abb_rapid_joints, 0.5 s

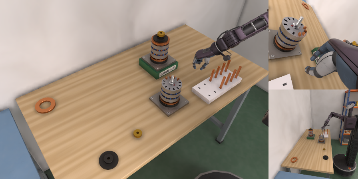R joints 108 43 -128 113 58 -28 51, 502 -81 171, 4 4 -100, 76 65 6, 9, tips 13 24 104, 13 55 105, 5 37 62, -8 34 55, -18 33 50. Torso joints 719. Base. Camera 19 681 891, 56 -42 -72, -60 -80 0
MoveAbsJ [108.0,42.5,-128.4,112.8,58.1,-28.1,50.9], vmax, fine, tool0;
g_MoveTo 9.2;
Set_thumb [13.0,24.0,104.5];
Set_index [12.6,55.1,105.1];
Set_middle [5.5,36.6,61.8];
Set_ring [-8.4,33.9,55.2];
Set_little [-17.9,32.7,50.0];
Set_torso [719.4];
Set_base [0.0,0.0,0.0];

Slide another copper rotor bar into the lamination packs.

MoveAbsJ [102.7,51.9,-123.4,103.7,110.4,-28.6,-27.4], vmax, fine, tool0;
g_MoveTo 8.6;
Set_thumb [13.1,23.3,104.4];
Set_index [12.9,54.7,104.8];
Set_middle [5.1,36.4,62.6];
Set_ring [-8.5,33.6,55.3];
Set_little [-17.6,32.7,50.1];
Set_base [-0.1,0.1,0.0];
